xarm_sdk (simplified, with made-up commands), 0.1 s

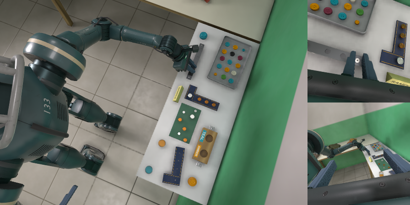R 337 -130 1173, 13 99 -8, 99 -13 -3, 110. L 471 494 845, 64 5 -77, 10 -100 1, 16. Base. Camera 448 52 1847, -8 21 -97, 92 38 0
right.set_servo_cartesian([336.8, -129.9, 1172.7, -160.0, -85.3, 62.6])
right.set_gripper_position(850)
left.set_servo_cartesian([471.4, 494.1, 844.8, 179.2, -40.0, 6.0])
left.set_gripper_position(122)
base.move(0.0, 0.0, 0.0)

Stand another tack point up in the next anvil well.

left.set_servo_cartesian([474.1, 480.2, 861.3, 179.2, -40.1, 4.5])
base.move(0.1, 0.1, 0.0)
